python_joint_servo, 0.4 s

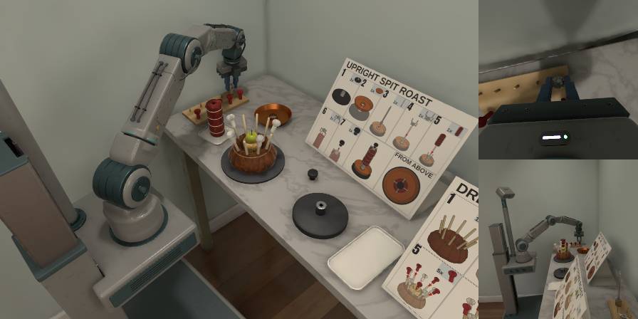R joints -19 53 5 58 6 62 -57, 692 283 48, 4 19 -98, 97 -25 -1, 24. Torso joints 454. Base. Camera -141 -687 786, 49 56 -67, 71 -70 -7
arm.servo_j([-0.324, 0.931, 0.093, 1.019, 0.104, 1.082, -0.987])
arm.gripper.move(0.024)
torso.move(0.454)
base.move(0.000, 0.000, 0.000)

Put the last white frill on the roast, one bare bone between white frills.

arm.servo_j([-0.303, 0.826, 0.086, 1.007, 0.094, 1.226, -0.961])
arm.gripper.move(0.020)
base.move(0.000, 0.000, 0.001)
